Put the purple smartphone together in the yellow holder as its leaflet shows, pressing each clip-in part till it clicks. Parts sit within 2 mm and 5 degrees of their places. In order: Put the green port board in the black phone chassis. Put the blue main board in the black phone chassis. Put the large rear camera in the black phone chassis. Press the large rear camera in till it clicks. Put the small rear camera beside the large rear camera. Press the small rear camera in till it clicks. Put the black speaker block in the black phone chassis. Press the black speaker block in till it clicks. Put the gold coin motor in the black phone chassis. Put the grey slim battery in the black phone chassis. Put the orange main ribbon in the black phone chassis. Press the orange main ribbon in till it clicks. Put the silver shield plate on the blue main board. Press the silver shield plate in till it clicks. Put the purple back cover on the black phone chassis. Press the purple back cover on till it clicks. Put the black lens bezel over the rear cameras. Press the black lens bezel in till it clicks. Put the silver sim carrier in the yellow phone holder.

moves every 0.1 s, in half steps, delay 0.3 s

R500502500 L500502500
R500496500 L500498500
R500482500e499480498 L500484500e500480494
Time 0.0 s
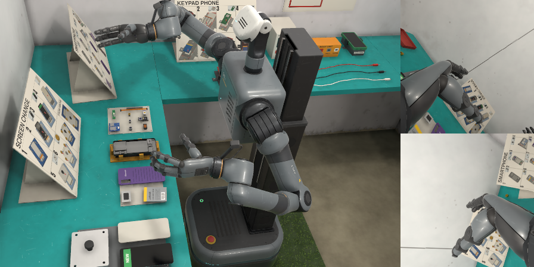C543 R439684565438488422424535555096t517487622i529606624m506607625r482607621e498716666 L495715465426490567567500574096t517513622i529394624m506393625r482393621e607782476

R500466500e498462499 L500466500e499462496
R502454501e498452499 L502454501e498452491
R502454501e497454497 L502452501e499452487
R500456500e499456498 L500456500e499454489
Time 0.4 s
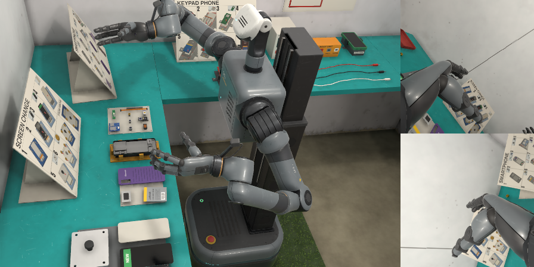C543 R439680565438487422424535555096t517487622i529606624m506607625r482607621e498715666 L495712465426490567567500574096t517513622i529394624m506393625r482393621e607780475

R500462500e498458499 L500462500e500456494
R500468500e500460500 L500468500e500460500
R499480502e503466503 L500480500e502468509
L500494500
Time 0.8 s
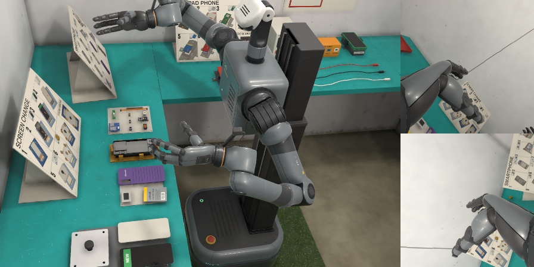C543 R439670565438487422424535555096t517487622i529606624m506607625r482607621e498705666 L495701465426490567567500574096t517513622i529394624m506393625r482393621e607770474

hold
hold
hold
hold
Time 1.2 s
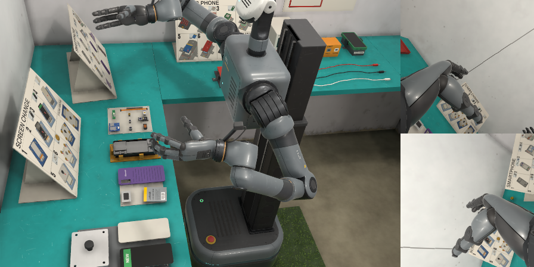C543 R439666565438488422424535555096t517487622i529606624m506607625r482607621e499699667 L495697466426490567567500574096t517513622i529394624m506393625r482393621e607764476

R502500501 B497500504
B486500517
B471499536
R511496497 L513500497 B459498552
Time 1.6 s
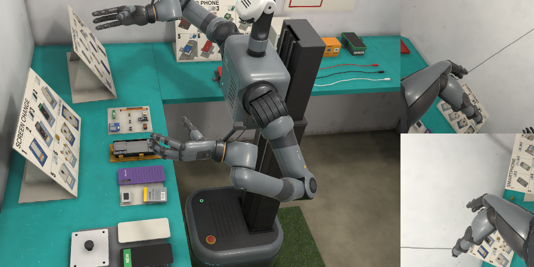C543 R439666565438488422424535555096t517487622i529606624m506607625r482607621e499699667 L495697465426490567567500574096t517513622i529394624m506393625r482393621e607764476

L518498497 B454498557
R509498499 B457498550
B468499538
R488508503 B483499519
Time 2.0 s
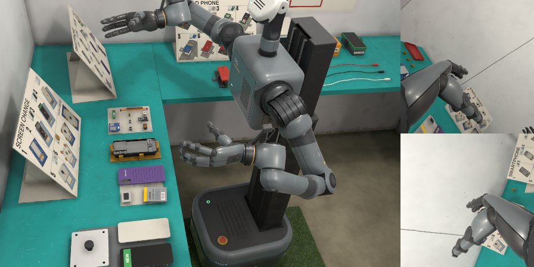C543 R453666552448488416418535545096t517487622i529606623m506607625r482607621e500699661 L520697459419490558558500581096t517513622i529394623m506393625r482393621e626764481

R486508502 L487506500
L487506498
hold
hold
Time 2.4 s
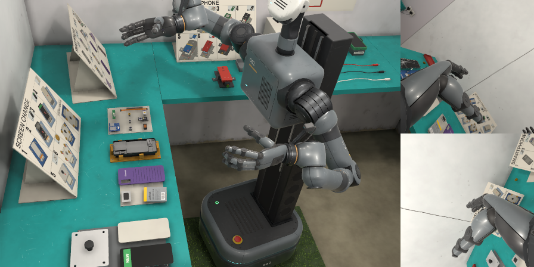C543 R467666543456487411414535537096t517487622i529606623m506607625r482607621e502699654 L543697457414490549550500587096t517513622i529394623m506393625r482393621e649764491

hold
hold
hold
hold
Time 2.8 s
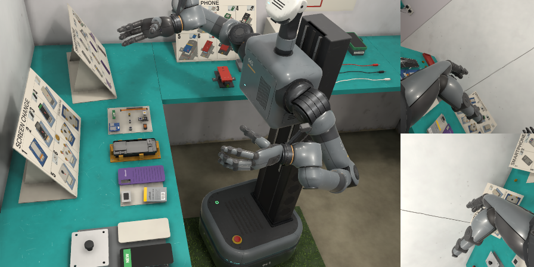C543 R466666544455487411414535538096t517487622i529606623m506607625r482607621e502699655 L541697458414490550550500586096t517513622i529394624m506393625r482393621e648764491

hold
hold
Rm500497500
Rm500480498r501487502
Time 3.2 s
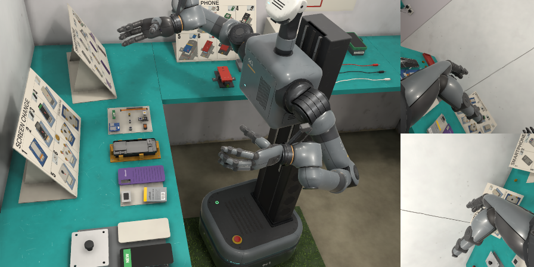C543 R465666543455488411415535538096t517487622i529606623m506607625r482607621e502699655 L541697457414490550550500586096t517513622i529394623m506393625r482393621e648764491

Rm500453484r503461495
Ri500499500m500443461r505439469
Rm500458455r504447451
Rm500482466r502472455
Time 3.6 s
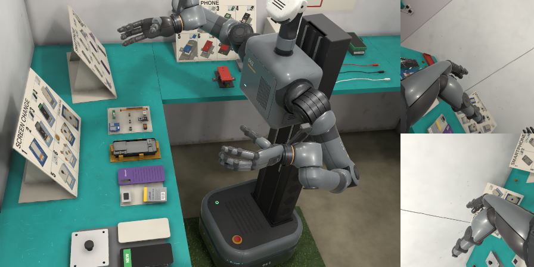C543 R465666543456488411414535538096t517487622i529606623m506595624r483600622e502699655 L541697457414490550550500586096t517513622i529394623m506393625r482393621e648764491

hold
Rm500499495r500499492
Rr500500495
R501504498r500500496
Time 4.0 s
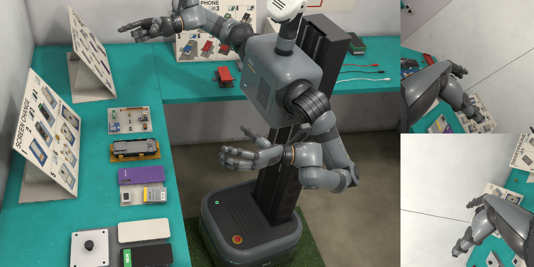C543 R466666543456487411414535538071t517487622i529605624m506544578r487540575e502699655 L541697457414490550550500586096t517513622i529394624m506393625r482393621e648764491

R505508494501496498500
R511512488500490496500
R519518480500484491500
R527524473500480487500
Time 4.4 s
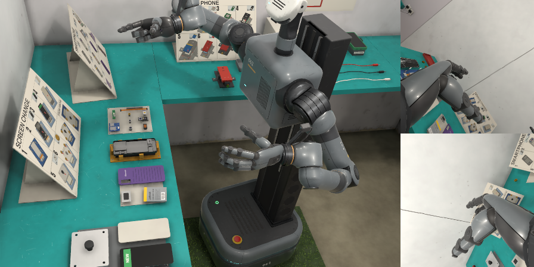C543 R466666543456488411414535538071t517487622i529605624m506544575r487540568e502699655 L541697457414490550550500586096t517513622i529394624m506393625r482393621e648764491

R537528467499474484500e498508499
R547530461496468482500e500508500
R556528459493464479500e497514496
R567524460490458475500e498518499
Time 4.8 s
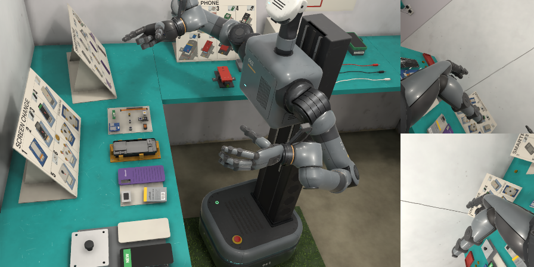C543 R471670538467490406413542527070t517487622i529605624m506544575r487540567e502701654 L541697457414490550550500586096t517513622i529394624m506393625r482393621e648764491

R576516464488454471500e500522500
R583504468480452468500e500524500
R587490474476452463500e499526497
R585476482471452461500e500528496
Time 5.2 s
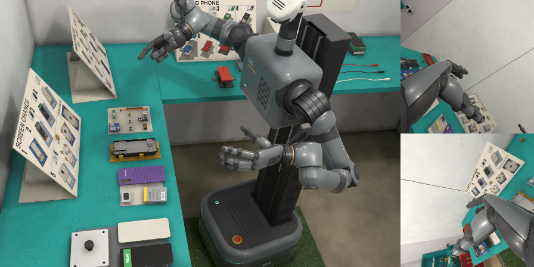C543 R485675529492488401418558499070t517487622i529605623m506544575r487540567e502704654 L541697457414490550550500586096t517513622i529394623m506393625r482393621e648764491

R576458496463454457500e502534496
R563440509457458452500e503534499
R540424523453462447500e504536497
R514414534448468443500e504538496
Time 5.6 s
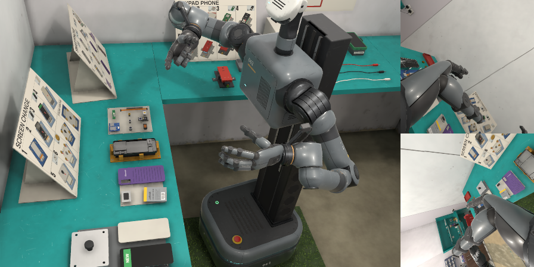C543 R504671524520467408444574462070t517487622i529605623m506544575r487540567e502710654 L541697457414490550550500586096t517513622i529394624m506393625r482393621e648764491

R482412545445476436500e506542496
R447418556446484430500e508544497
R414432564446494426500e510544498
R383454568448502422500e511544496
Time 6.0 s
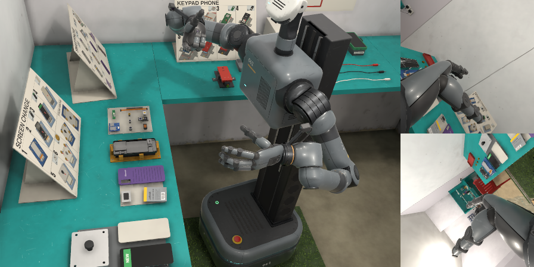C543 R511652531518429432489567427070t517487622i529605623m506544575r487540567e503717654 L541697457414490550550500586096t517513622i529394624m506393625r482393621e648764491

R358486569454508418500e513544496
R339522567461514413500e516542499
R334562562469518410500e518538500
R340600556478520410500e518536500
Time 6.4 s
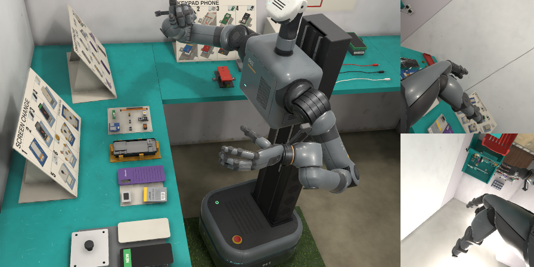C543 R488638546473411464519531407070t517487622i529605623m506544575r487540567e505726654 L541697457414490550550500586096t517513622i529394624m506393625r482393621e648764491

R352634549486520408500e520536501
R375660540493518407500e520532501
R406678531500514411500e521530499
R437688522506510413500e521530499
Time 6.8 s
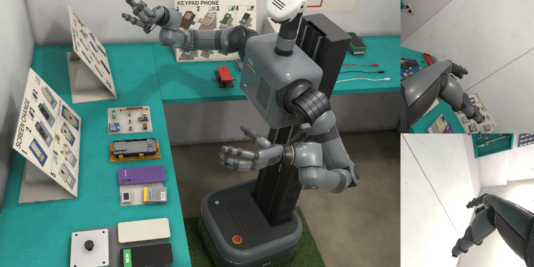C543 R452655560419443487516499401070t517487622i529605623m506544575r487540567e510735654 L541697457414490550550500586096t517513622i529394624m506393625r482393621e648764491

R464690518509506415500e518526500
R485678517509502420500e517520502
R497658519505500424500e514514503
R505638521501500431500e511510501
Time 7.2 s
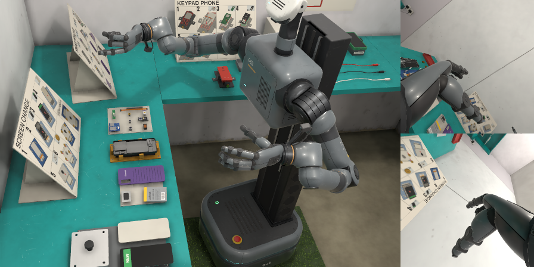C543 R433695566400504495504493400070t517487622i529605623m506544575r487540567e515743655 L541697457414490550550500586096t517513622i529394624m506393625r482393621e648764491

R512618520498500436500e510508503
R521602517498498443500e508506502
R529588514499496448500e508506502
R532572512498496454500e506504501
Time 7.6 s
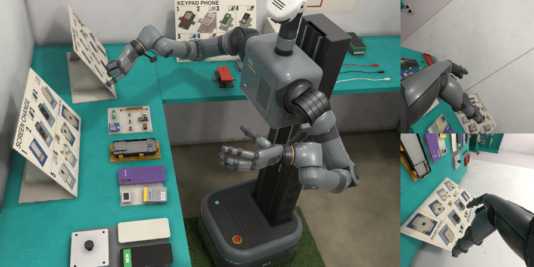C543 R433730570417555496501495400070t517487622i529605623m506544575r487540567e519747655 L541697457414490550550500586096t517513622i529394624m506393625r482393621e648764491

R530560511497496461500e504502502
R528548507498496468500e504502502
R524536505500498473500e500502500
R521528504499498479500
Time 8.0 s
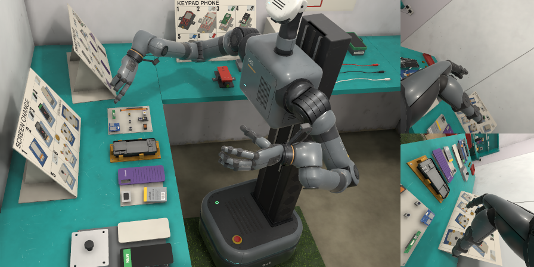C543 R441749573443582493502493400070t517487622i529605623m506544575r487540567e522749656 L541697457414490550550500586096t517513622i529394623m506393625r482393621e648764491

R514518503498498486500
R508510502499498493500
hold
hold
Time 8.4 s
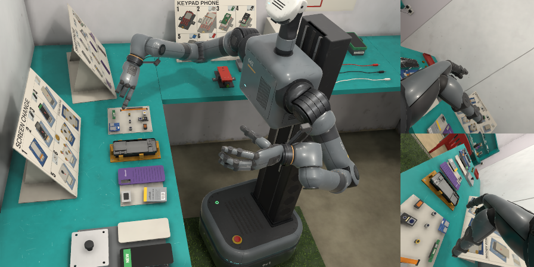C543 R446756574458590491503491400070t517487622i529605623m506544575r487540567e523750656 L541697457414490550550500586096t517513622i529394623m506393625r482393621e648764490

hold
hold
hold
R499504502
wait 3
Re495486509
